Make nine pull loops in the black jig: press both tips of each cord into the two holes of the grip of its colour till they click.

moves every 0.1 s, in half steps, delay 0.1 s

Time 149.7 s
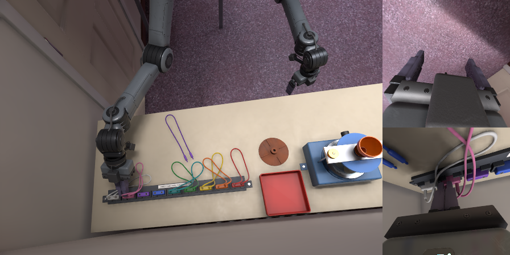C568 R417710268495576435600499492005e448683388 L595760391500600500410500456094e579702480

R499506503503500501500
hold
hold
R500498500
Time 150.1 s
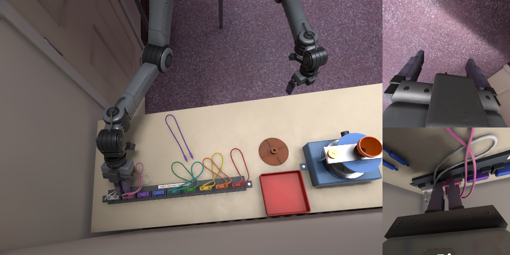C568 R417711269495576436600500492014e447683388 L595760391500600500410500456094e579702480

R501492506501498502500
R499488514500494504500
R495482528500478516500
R489478538500462530500
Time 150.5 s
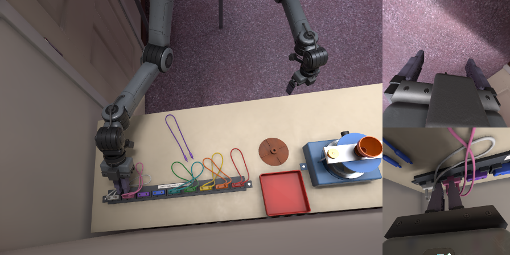C568 R416708272496576435600506500014e447684390 L595760391500600500410500456094e579702480

R479480541499442548500
R474484540497426561500
R471488534498418567500
R473494531498416572500
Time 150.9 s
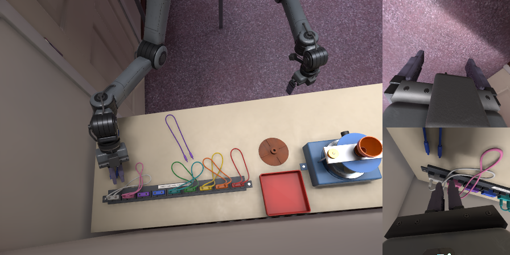C568 R411705281497574432576546547014e437685397 L595760391500600500410500456094e579702480

R478498526497416573500
R481500524496416571500e419478540
R483500523495418574500e425474542
R485498522493420575500e427468545
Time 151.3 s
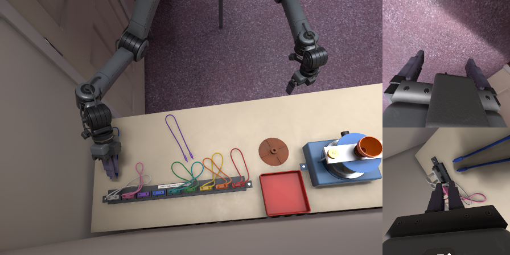C568 R406704287501570429490571570014e419681406 L595760391500600500410500456094e579703480

R488498523493420575500e431462545
R490500524493420575500e436460545
R492502527491422576500e442460548
R495504528490422577500e447460550
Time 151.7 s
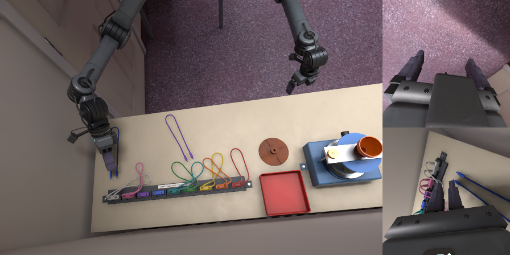C568 R404704292504568427426552544014e404672416 L595760391500600500410500456094e579702480

R496508530489426575500e454462548
R496512530489432570500
R497512524491448553500
R499510514494468535500
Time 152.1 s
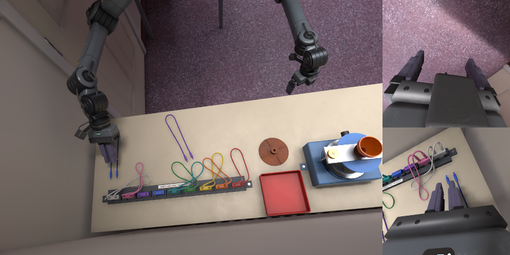C568 R403707298508565424400508496014e396664425 L595760391500600500410500456094e579702480

R499506507496484518500
hold
hold
hold
R499506487
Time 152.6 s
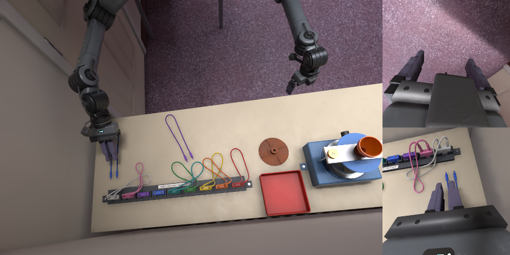C568 R403707299508564424401499489014e395663427 L595760391500600500410500456094e579702480

R502512474
R504520457
R505528447500498500500
R505530459
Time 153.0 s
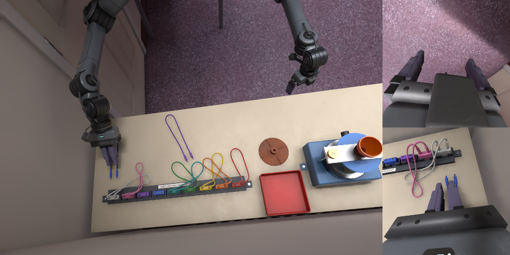C568 R404711292508565424401500489014e396662418 L595760391500600500410500456094e579702480

R503526476
R501522490
R501514497
R500506500
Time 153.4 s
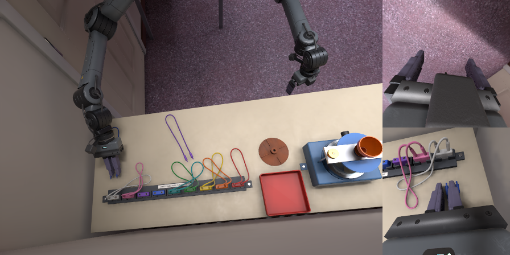C568 R405716287509565424401500488014e398663414 L595760391500600500410500456094e579702480

hold
hold
R500504500500500500485
hold
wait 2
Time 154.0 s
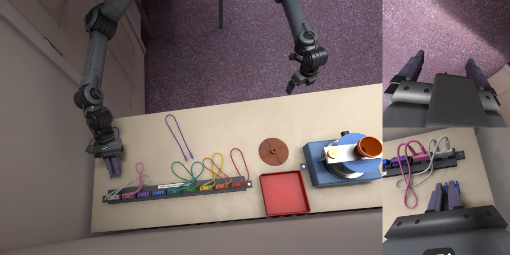C568 R405716287509564424401500488007e398663414 L595760391500600500410500456094e579702480

hold
hold
hold
hold
R501494502502506495500
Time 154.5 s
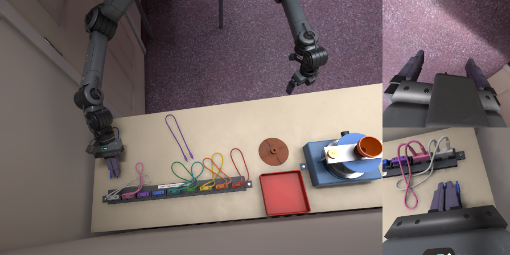C568 R405716286509564424401500488006e398663414 L595760391500600500410500456094e579702480

R504484500504512486500e507510501
R514466497506528469500
R528456496508544452500
R540456494512558439500
